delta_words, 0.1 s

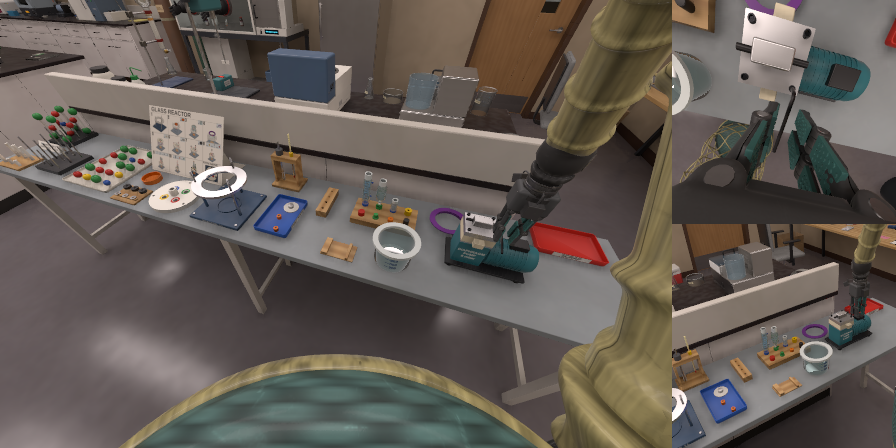R 449 476 430, 0 100 0, 93 0 -38, 24. Base. Head 0 46. Camera 693, 0 72 70, 100 0 0

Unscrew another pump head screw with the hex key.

R left 1 down 9 away 1 tipaway 0 B500500500
